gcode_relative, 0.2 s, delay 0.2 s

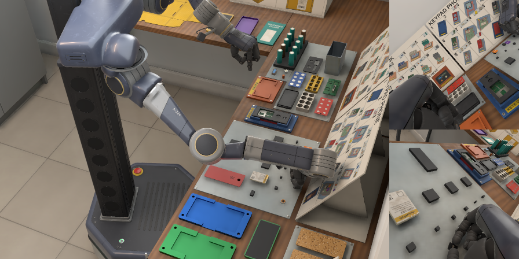R 553 -283 759, -14 -1 -99, -12 99 1, 1, tips 18 35 105, 19 57 107, 6 43 72, -10 40 64, -22 39 57. L 411 115 883, 28 -13 -95, -86 41 -31, 0, tips 21 -44 81, 18 -48 125, 6 -44 74, -10 -40 66, -22 -38 59. Base. Camera 439 -1351 1992, -11 72 -69, 99 10 -6

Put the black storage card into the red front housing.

T1 G91 G1 X0.1 Y0.3 Z2.8 A0.0 B0.0 C0.0 S0.0
T1 M100 (middle) 0.0 0.1 -1.6
T1 M100 (little) -0.2 0.0 -1.1
